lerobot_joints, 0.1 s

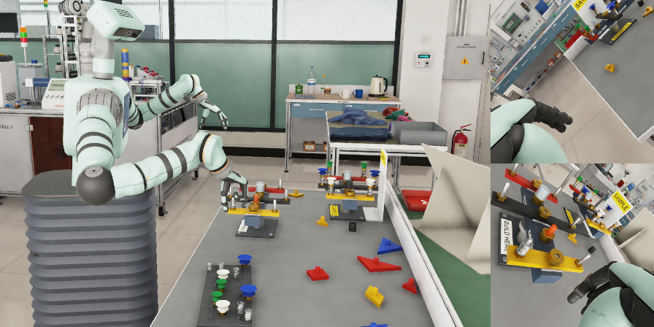R joints 3 64 4 122 90 -79 25, 406 -342 944, -1 3 -100, 90 44 1, 28, tips 13 11 105, 13 67 105, 5 36 62. L joints 5 63 24 122 102 -105 45, 400 411 1038, 0 0 -100, -98 17 0, 81, tips 13 10 103, 18 -89 104, 3 -90 105. Torso joints 274. Base. Camera 252 -1683 1382, 13 96 -23, 99 -13 1
{"right_j1.pos": 3.0, "right_j2.pos": 64.1, "right_j3.pos": 3.9, "right_j4.pos": 121.9, "right_j5.pos": 90.4, "right_j6.pos": -79.0, "right_j7.pos": 25.2, "right_grip.pos": 34, "right_thumb_x.pos": 12.6, "right_thumb_y.pos": 11.3, "right_thumb_z.pos": 104.7, "right_index_x.pos": 13.2, "right_index_y.pos": 66.9, "right_index_z.pos": 105.4, "right_middle_x.pos": 5.4, "right_middle_y.pos": 36.3, "right_middle_z.pos": 62.2, "left_j1.pos": 4.9, "left_j2.pos": 63.3, "left_j3.pos": 24.3, "left_j4.pos": 122.4, "left_j5.pos": 101.6, "left_j6.pos": -104.7, "left_j7.pos": 44.7, "left_grip.pos": 100, "left_thumb_x.pos": 12.7, "left_thumb_y.pos": 10.3, "left_thumb_z.pos": 103.3, "left_index_x.pos": 17.8, "left_index_y.pos": -89.0, "left_index_z.pos": 104.3, "left_middle_x.pos": 3.4, "left_middle_y.pos": -89.5, "left_middle_z.pos": 105.3, "t1.pos": 274.3, "forward.pos": 0.0, "left.pos": 0.0, "turn_left.pos": 0.0}

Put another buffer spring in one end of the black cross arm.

{"right_j1.pos": -1.7, "right_j2.pos": 62.9, "right_j3.pos": 7.1, "right_j4.pos": 120.7, "right_j5.pos": 84.7, "right_j6.pos": -77.4, "right_j7.pos": 28.8, "right_grip.pos": 35, "right_thumb_x.pos": 12.7, "right_thumb_y.pos": 11.3, "right_thumb_z.pos": 104.7, "right_index_x.pos": 13.2, "right_index_y.pos": 67.0, "right_index_z.pos": 105.4, "right_middle_x.pos": 5.4, "right_middle_y.pos": 36.4, "right_middle_z.pos": 62.3, "left_j1.pos": 4.9, "left_j2.pos": 63.4, "left_j3.pos": 24.3, "left_j4.pos": 122.4, "left_j5.pos": 101.6, "left_j6.pos": -104.8, "left_j7.pos": 44.8, "left_grip.pos": 100, "left_thumb_x.pos": 12.7, "left_thumb_y.pos": 10.3, "left_thumb_z.pos": 103.3, "left_index_x.pos": 17.8, "left_index_y.pos": -89.0, "left_index_z.pos": 104.3, "left_middle_x.pos": 3.4, "left_middle_y.pos": -89.5, "left_middle_z.pos": 105.3, "t1.pos": 274.3, "forward.pos": -0.1, "left.pos": -0.1, "turn_left.pos": 0.0}
